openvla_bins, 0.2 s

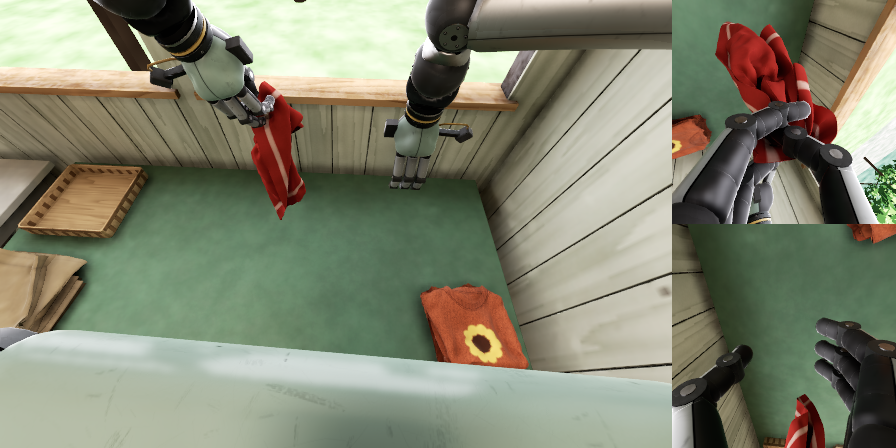R 149 -123 577, 2 42 91, -8 91 -41, 60, tips 0 -40 145, 23 38 146, 0 38 146, -23 38 147. L -138 -206 457, 25 11 96, -6 -99 13, 0, tips 0 -5 140, 23 13 139, 0 -18 151, -23 9 140. Base. Head 5 57. Camera 799, 0 -54 -84

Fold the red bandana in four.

128 128 127 128 128 128 123 128 128 128 128 128 128 128 128 128 128 128 128 128 127 127 128 128 128 0 128 128 128 128 128 128 128 128 128 128 128 128 128 128 128 128 128
